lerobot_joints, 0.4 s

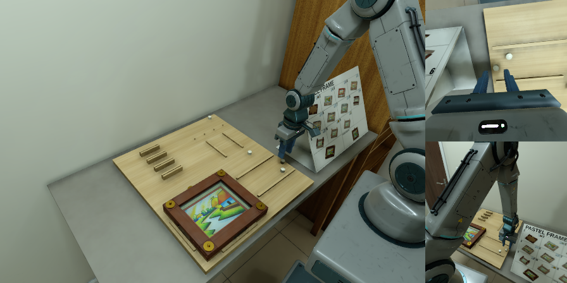R joints 24 37 2 127 -5 17 -10, 423 -147 75, 0 0 -100, 14 99 0, 35. Torso joints 592. Base. Camera 140 612 731, 49 -60 -63, -75 -66 4
{"j1.pos": 24.0, "j2.pos": 36.9, "j3.pos": 2.2, "j4.pos": 126.7, "j5.pos": -4.5, "j6.pos": 16.8, "j7.pos": -9.9, "grip.pos": 31, "t1.pos": 591.7, "forward.pos": 0.0, "left.pos": 0.0, "turn_left.pos": 0.0}

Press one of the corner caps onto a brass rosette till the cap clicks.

{"j1.pos": 24.1, "j2.pos": 38.9, "j3.pos": 1.9, "j4.pos": 126.2, "j5.pos": -4.8, "j6.pos": 15.2, "j7.pos": -10.1, "grip.pos": 31, "t1.pos": 591.7, "forward.pos": 0.2, "left.pos": 0.0, "turn_left.pos": 0.0}
